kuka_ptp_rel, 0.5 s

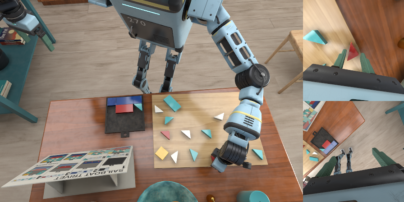R joints 137 54 -88 101 109 -107 51, 461 -294 408, 0 0 -100, 0 -100 0, 110. L joints 69 57 -51 66 69 -82 79, 515 532 35, -1 0 -100, 97 -24 -1, 42. Torso joints 440. Camera 748 328 918, -40 -20 -89, -41 91 -2

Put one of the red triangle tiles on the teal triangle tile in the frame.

L: PTP_REL {A1 -0.25, A2 -0.41, A3 -0.05, A4 -0.76, A5 -0.17, A6 0.55, A7 -0.36}
